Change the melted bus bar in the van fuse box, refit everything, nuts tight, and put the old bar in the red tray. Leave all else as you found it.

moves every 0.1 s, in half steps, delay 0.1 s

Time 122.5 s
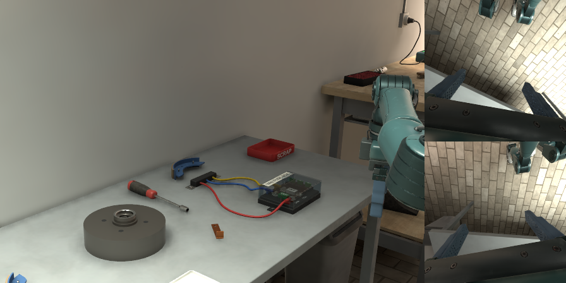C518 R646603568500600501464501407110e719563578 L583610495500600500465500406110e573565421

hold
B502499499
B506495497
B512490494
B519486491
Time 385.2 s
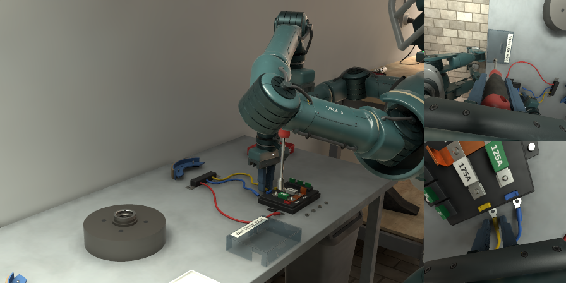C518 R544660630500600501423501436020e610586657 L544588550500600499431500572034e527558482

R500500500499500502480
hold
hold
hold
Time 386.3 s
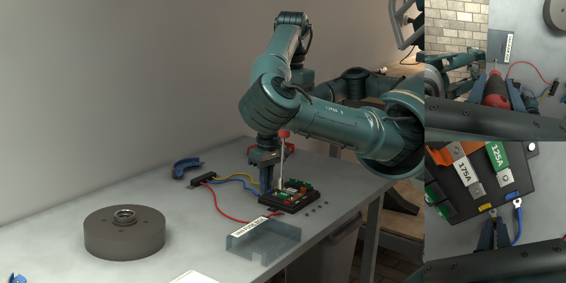C518 R544660630499600501423500436007e611586657 L544588550500600499431500572034e527558482

R499462502e499474502
R507462494501494498500e507478505
R517470486501488498500e507480505
R531482474500482500500
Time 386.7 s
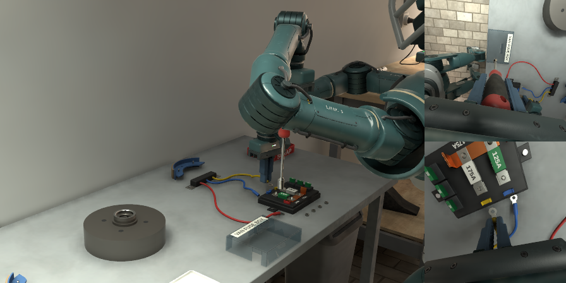C518 R544652629500600501424500435007e611581658 L544588550500600499431500572034e527558481

R540494469500478500500
R531498474500482500500
R521502483500488500500
R510502491
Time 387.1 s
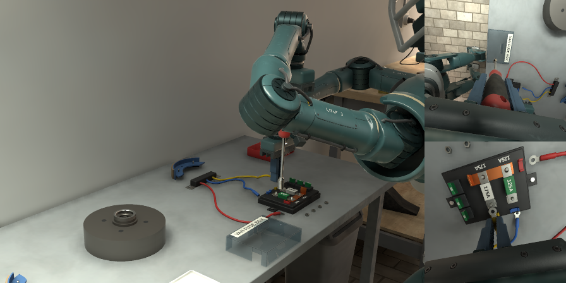C518 R551650624499600501434500425007e614579660 L544588550500600499431500572034e527559482

R503500497500498500500
hold
hold
hold
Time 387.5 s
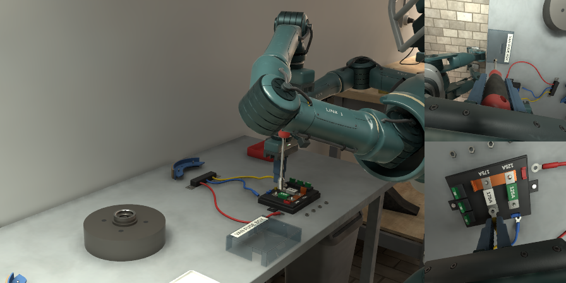C518 R552650622499600501436500423007e614579661 L544588550500600499431500572034e527559482

R500500500500498500500
R498502499
R498504499500496500500
R500506500500496500500
R500508500500496500500
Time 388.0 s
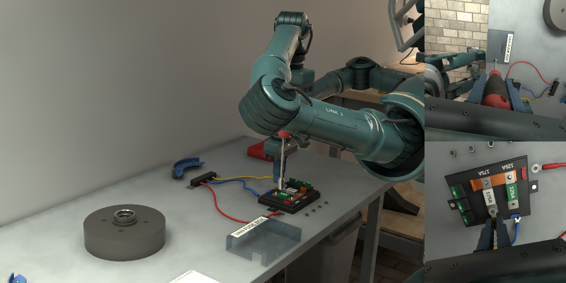C518 R552651622500600501438500422007e614579660 L544588550500600499431500572034e527559482

R500510500
R500510500
R500506500500500500510
R500502500500500500509
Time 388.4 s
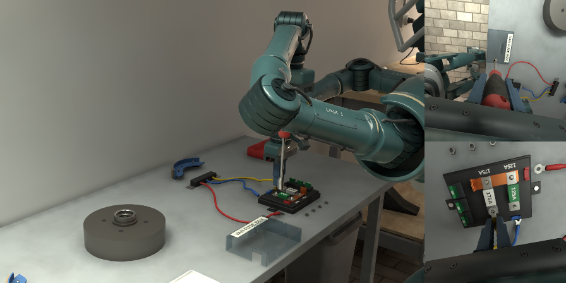C518 R552653622499600501439501420007e614580660 L544588550500600499431500572034e527559482

hold
hold
hold
hold
hold
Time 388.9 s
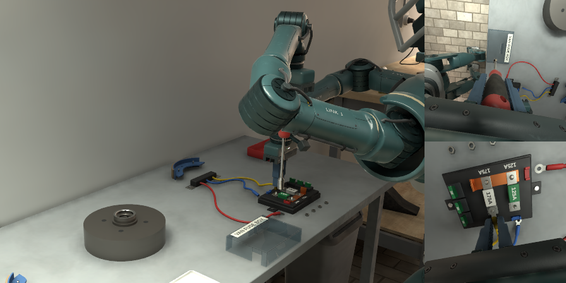C518 R552653622499600501439501420015e614580660 L544588550500600499431500572034e527559482

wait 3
R498492499
R492482499500500500504
R470476500500502500500
R445480500500504500500
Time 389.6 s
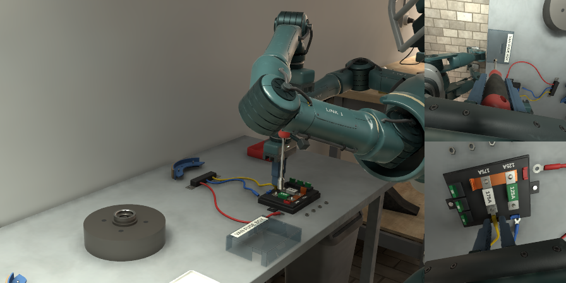C518 R551651622500600501439500420020e613579660 L544588550500600499431500572034e527559482

R434496497500504500500
R438514497500504500500
R460522497
R485520500
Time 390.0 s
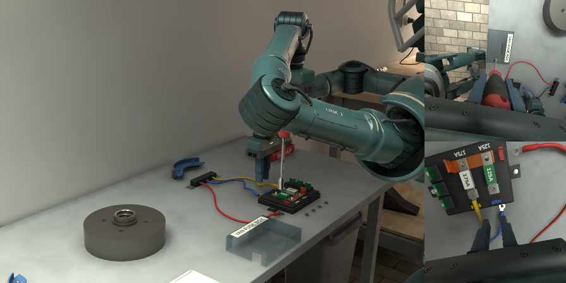C518 R539650622500600501437501422020e606581652 L544588550500600499431500572034e527559482

R497512501500500500500
hold
hold
R499506497500512500500
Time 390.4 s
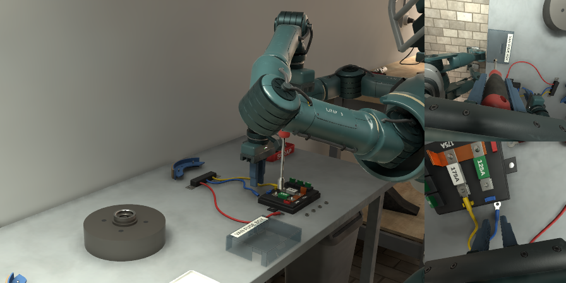C518 R537653622500600501437501423020e604583650 L544588550500600499431500572034e527559482

R499512497500524500500
R500518496500532500500
R501522494500534500500
R501524494500526500500
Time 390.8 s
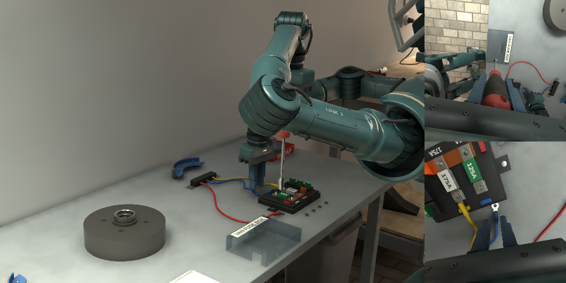C518 R536655621500600500425501433020e604584649 L544588550500600499431500572034e527559482

R501522498500514500500
R500514500
R500508500499500502480
hold
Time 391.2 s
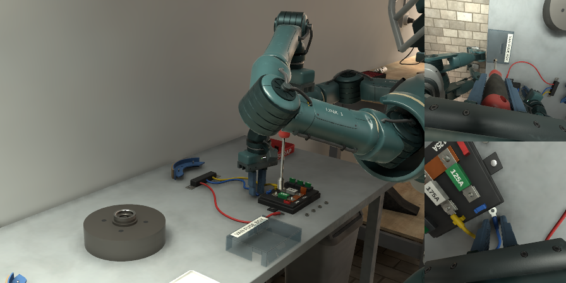C518 R537659621501600500417501444020e603587648 L544588550500600499431500572034e527559482

R500502500
hold
hold
hold
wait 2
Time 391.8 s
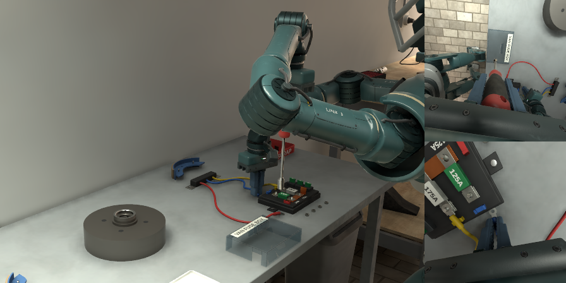C518 R537660621500600500418500443007e603587649 L544588550500600499431500572034e527559482

R500502500
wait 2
R500496500
R497490501
R497474503
R499462502
R509460495501492498500
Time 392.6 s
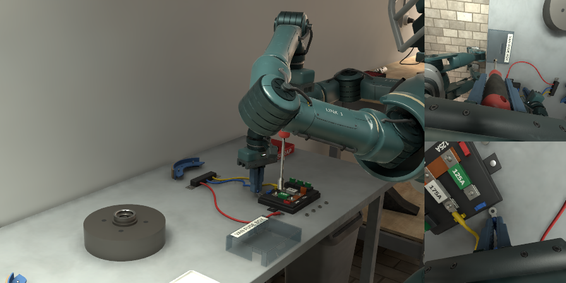C518 R536656621500600500418500443007e603586649 L544588550500600499431500572034e527559482

R519468487501484498500
R531482479500474500500
R541494472500466500500
R535500476500472500500
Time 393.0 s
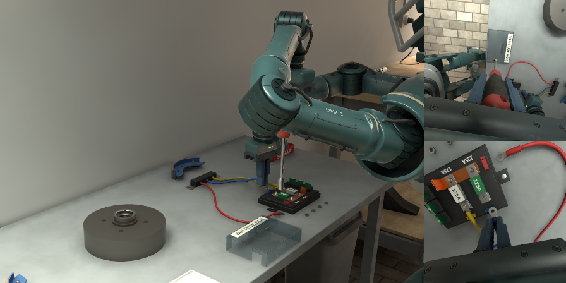C518 R541651617500600500427500431007e605581651 L544588550500600499431500572034e527559482

R522500484500482500500
R512500492500490500500
hold
hold
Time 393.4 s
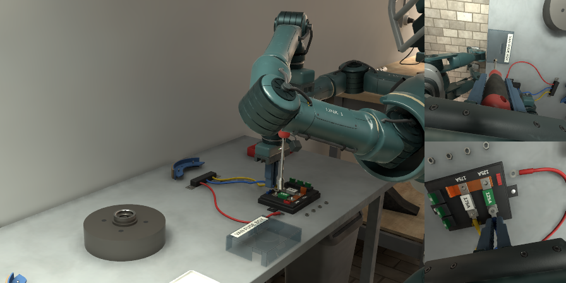C518 R546651614500600501436500423007e607580653 L544588550500600499431500572034e527559482

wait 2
R500502500500498500500
R500504500500496500500
R500506500500496500500
R500508500500496500500
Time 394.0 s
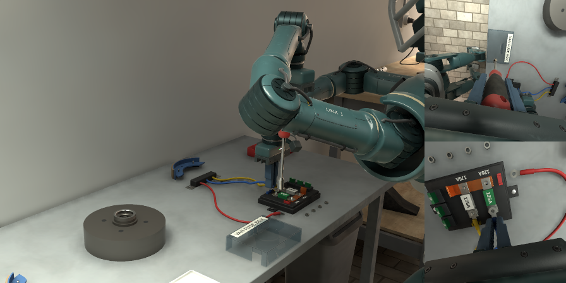C518 R546651614500600501438501422007e607581653 L544588550500600499431500572034e527559482

R499510502
R499508502
R500506500500500500510
R501504498500500500509
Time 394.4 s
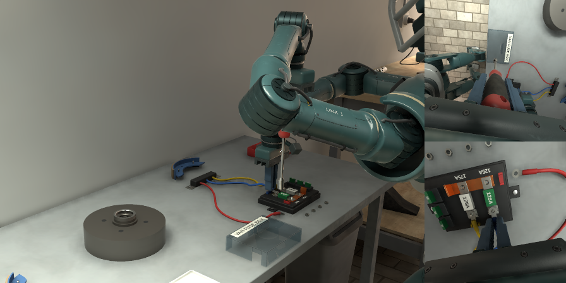C518 R546653615500600501439501421007e607582653 L544588550500600499431500572034e527559482

hold
R500500500
hold
hold
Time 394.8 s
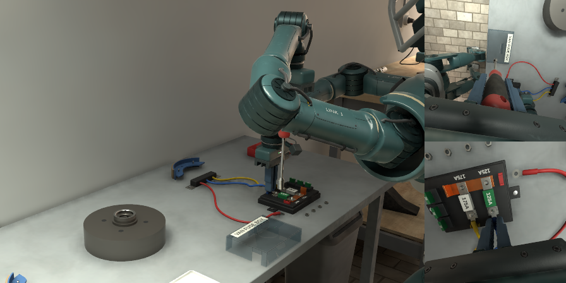C518 R546653614500600501439501421007e607582653 L544588550500600499431500572034e527559482

hold
hold
hold
hold
R500490500500502500500
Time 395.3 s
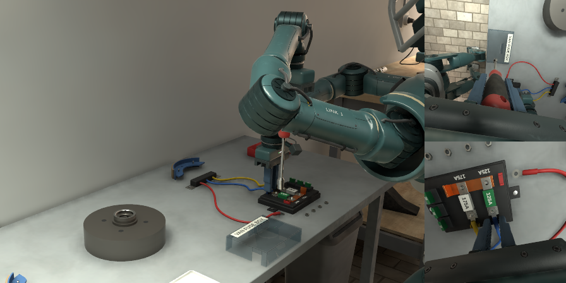C518 R546653614500600501439501421016e607582653 L544588550500600499431500572034e527559482

R500480496500508500504
R502476486500526500500
R502478475500548500500e495478491
R504486462500572500500
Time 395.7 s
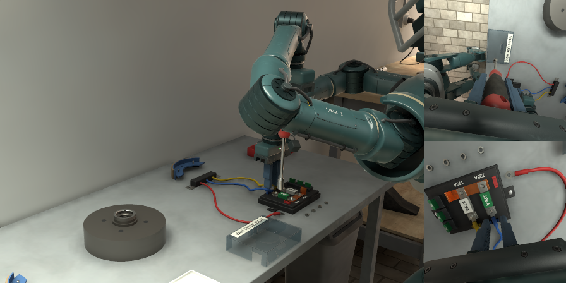C518 R546649612500600501428500430020e607580653 L544588550500600499431500572034e527559482

R507494450500590500500
R508498447500600500500
R507500449500602500500
R507500449500600500500
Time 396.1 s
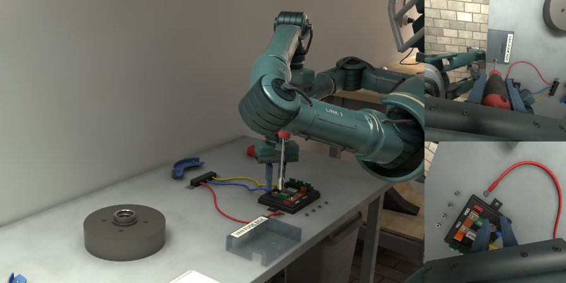C518 R547648602500600501400500491020e604577649 L544588550500600499431500572034e527559482

R507502449500596500500
R506510457500582500500
R505520469500564500500
R503522484500536500500
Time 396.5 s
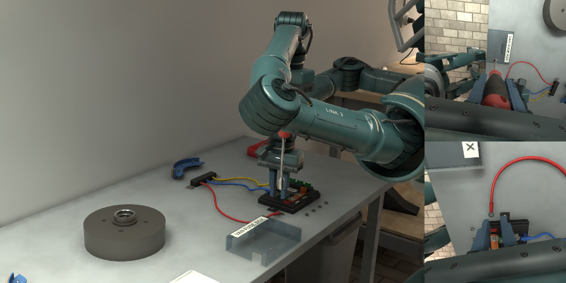C518 R549650592500600501416500554020e600576643 L544588550500600499431500572034e527559482

R501520494499514502500e496502494
R501512498
R500504500500500500500
hold
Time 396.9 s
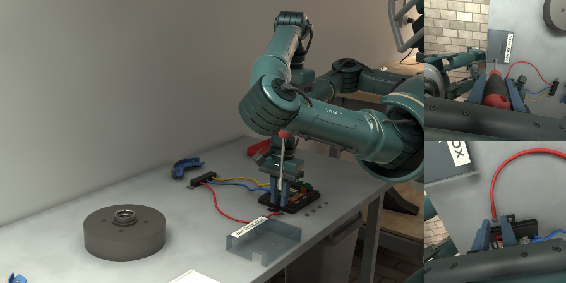C518 R549653590500600501423499563020e599577641 L544588550500600499431500572034e527559482

hold
R499504497500504500500
R497510497500510500500
R498520495500512500500
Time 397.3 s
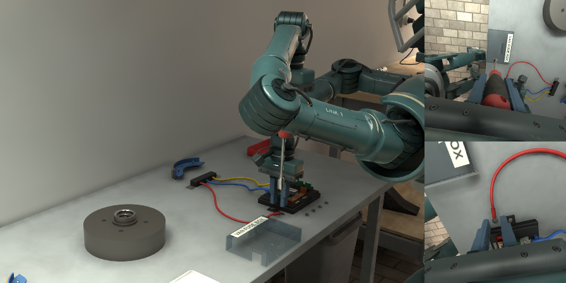C518 R548654590500600501424500565020e599577641 L544588550500600499431500572034e527559482

R499526493500514500500
R499526493500510500500
R499520497500506500500
R500514500
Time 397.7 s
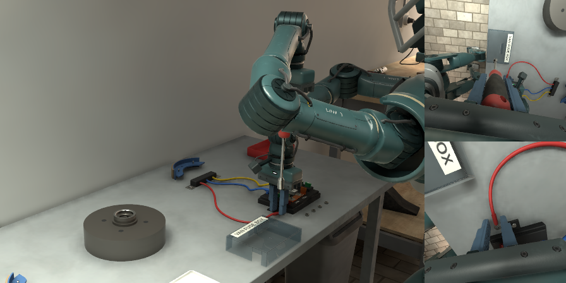C518 R548659589500600501430500571020e597580639 L544588550500600499431500572034e527559482

R500510500
hold
hold
R500500500500500500480
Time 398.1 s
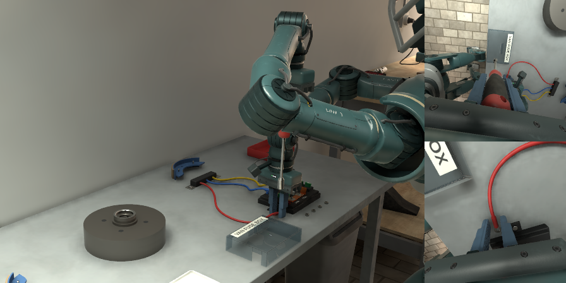C518 R548661589500600501431500572020e597582639 L544588550500600499431500572034e527559482

hold
hold
hold
hold
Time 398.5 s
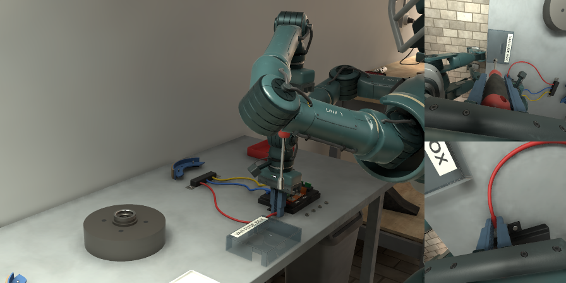C518 R548661589500600501431500572008e597582639 L544588550500600499431500572034e527559482

hold
R500496500
R498488499
R498476499
R499468497
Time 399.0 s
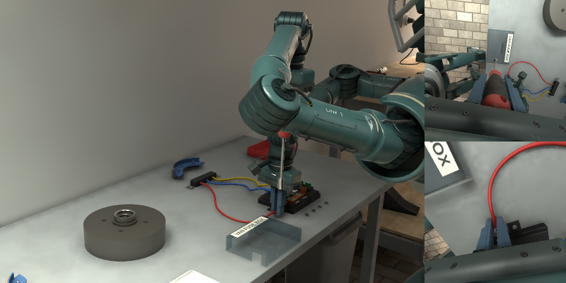C518 R548659588500600501431500572008e597581639 L544588550500600499431500572034e527559482

R503462503500498500500
R508464512500496500500
R516476522500494500500
R526486531500490500500
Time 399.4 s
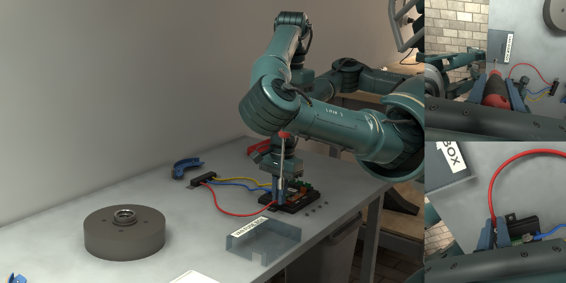C518 R549651590500600500429500570008e599577641 L544588550500600499431500572034e527559482

R530496537501488498500
R528500536501488498500
R521502527500492500500
R514502517500496500500
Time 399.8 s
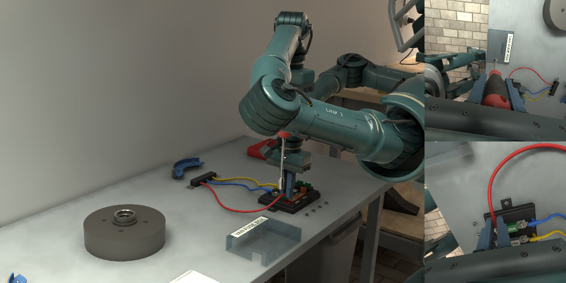C518 R555650598500600501423500564008e604575648 L544588550500600499431500572034e527559482

R507500510
hold
R500500500
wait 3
R500502500
R500504500
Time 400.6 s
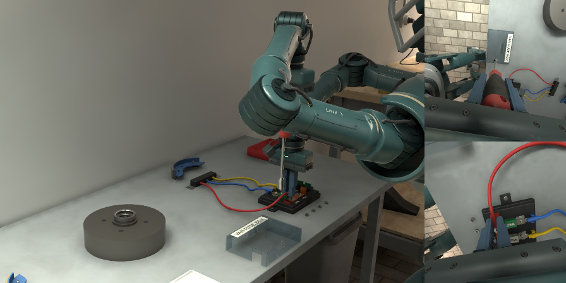C518 R556651599500600501423500564008e605574651 L544588550500600499431500572034e527559482

R498506499
R498508499
R500510500
R500510500
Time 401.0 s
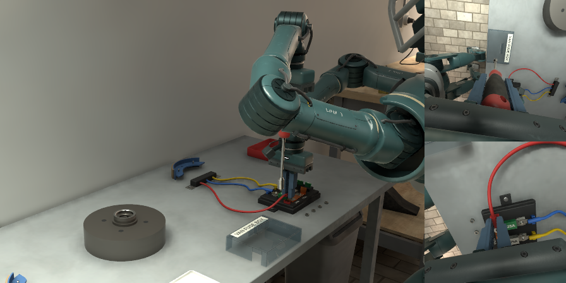C518 R556652599500600501423500564008e605575650 L544588550500600499431500572034e527559482

R500508500500500500510
R500506500500500500508
R500502500
hold
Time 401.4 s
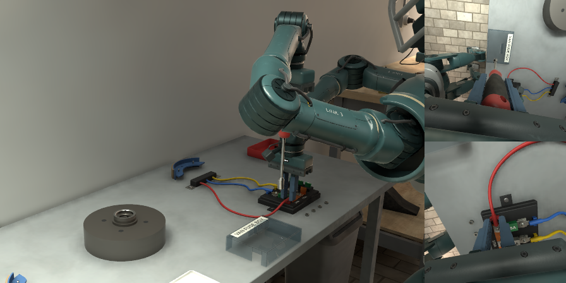C518 R556654599500600501423500564017e605576650 L544588550500600499431500572034e527559482

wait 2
R500500500
R500498500
R503490499500498500500
R506482496500496500500
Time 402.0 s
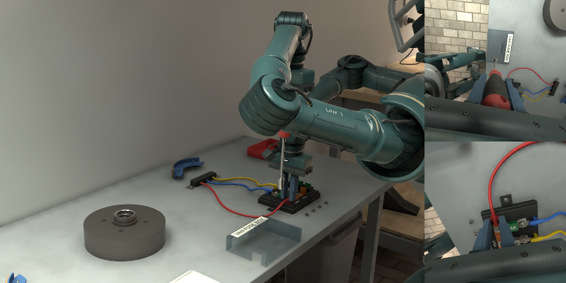C518 R556653599500600501423500564016e605576650 L544588550500600499431500572034e527559482

R526478485500488500500
R545480472498478499500
R551498468498474499500
R548518471500476500500
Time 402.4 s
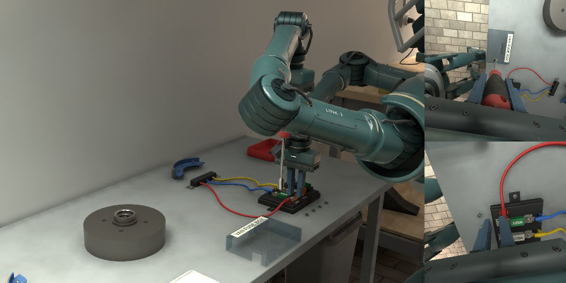C518 R562649596500600501417500556016e606573651 L544588550500600499431500572034e527559482

R532526481500484500500
R512524492
hold
R500504500
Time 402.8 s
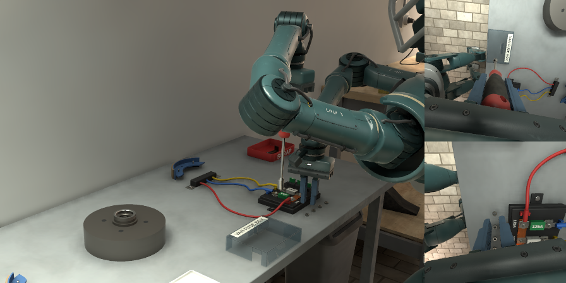C518 R569654592500600501411500545016e606575651 L544588550500600499431500572034e527559482

hold
hold
R500506500
R500512500
R500520500
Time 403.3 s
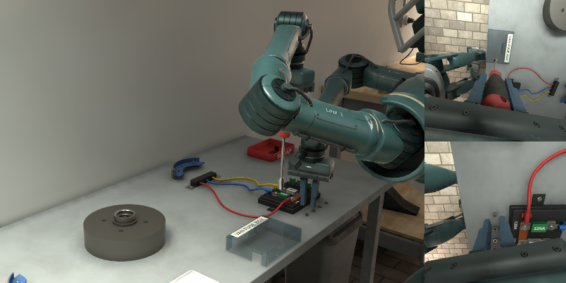C518 R569655592500600501411500546016e606575651 L544588550500600499431500572034e527559482

R502526501500498500500
R502526501
R499520502
R500514500
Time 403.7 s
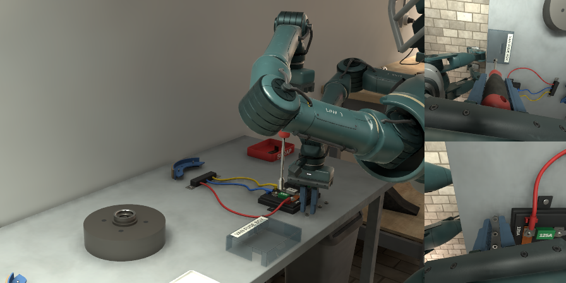C518 R569660592500600501411500545016e605578651 L544588550500600499431500572034e527559482

hold
R500502500
R500500500500500500484
hold
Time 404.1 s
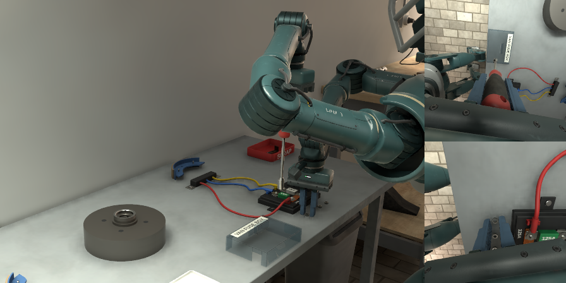C518 R569662592500600501411500545014e605579651 L544588550500600499431500572034e527559482

hold
hold
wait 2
R500492500
R500482500
